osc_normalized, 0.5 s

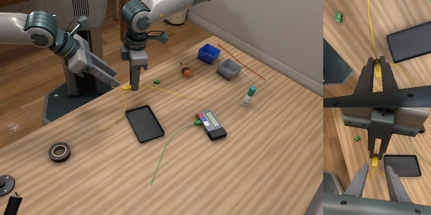R 518 143 139, -7 68 -73, 100 10 0, 41. L 505 214 90, 0 0 -100, 100 9 0, 16. Camera 1138 111 686, -64 22 -74, 20 97 12

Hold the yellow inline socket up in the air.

[-0.007, 0.014, -0.013, 0.000, 0.000, 0.000, 0.36, 0.001, 0.002, 0.003, -0.005, -0.001, 0.006, 0.98]
